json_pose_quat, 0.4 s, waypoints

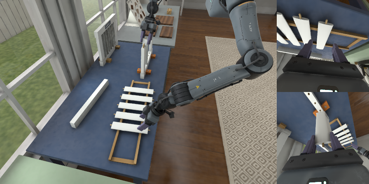R 445 77 259, 15 31 -94, -90 44 0, 47. L 366 622 87, 52 2 -85, -3 100 0, 66. Base. Camera 286 1113 767, 14 -71 -68, -98 -20 0
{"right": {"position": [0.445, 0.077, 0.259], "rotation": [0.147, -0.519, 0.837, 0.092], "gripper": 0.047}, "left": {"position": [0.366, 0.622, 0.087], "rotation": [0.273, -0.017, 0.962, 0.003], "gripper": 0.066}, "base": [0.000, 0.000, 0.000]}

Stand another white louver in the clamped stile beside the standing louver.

{"right": {"gripper": 0.037}, "left": {"position": [0.370, 0.621, 0.081], "rotation": [0.273, -0.017, 0.962, 0.004]}}
